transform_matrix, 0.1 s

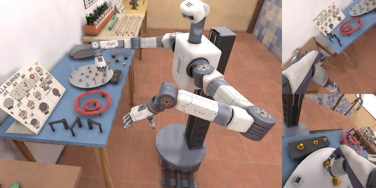R 609 -327 45, 0 0 -100, -27 96 0, 2, tips 15 35 124, 16 60 125, 7 44 68, -10 40 59, -21 40 54. L 421 410 222, 0 0 -100, -94 34 0, 96, tips 15 12 123, 21 -106 124, 4 -106 125, -13 -107 122, -28 -104 102. Base. Camera 489 931 819, -11 -77 -63, -99 14 -1
right matrix: -0.962 -0.274 0.002 0.609 -0.274 0.962 0.001 -0.327 -0.002 0.000 -1.000 0.045; gripper: 0.002; thumb: 0.015 0.035 0.124; index: 0.016 0.060 0.125; middle: 0.007 0.044 0.068; ring: -0.010 0.040 0.059; little: -0.021 0.040 0.054
left matrix: -0.340 -0.940 0.001 0.421 -0.940 0.340 -0.001 0.410 0.000 -0.001 -1.000 0.222; gripper: 0.096; thumb: 0.015 0.012 0.123; index: 0.021 -0.106 0.124; middle: 0.004 -0.106 0.125; ring: -0.013 -0.107 0.122; little: -0.028 -0.104 0.102
base: 0.000 0.000 0.000

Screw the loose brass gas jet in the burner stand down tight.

right matrix: -0.973 -0.232 0.002 0.609 -0.232 0.973 0.001 -0.327 -0.002 0.000 -1.000 0.046; gripper: 0.000; thumb: 0.017 0.053 0.117; index: 0.018 0.042 0.119; middle: 0.007 0.044 0.065; ring: -0.010 0.041 0.058; little: -0.021 0.041 0.052
left matrix: -0.340 -0.940 0.001 0.420 -0.940 0.340 -0.001 0.410 0.000 -0.002 -1.000 0.223
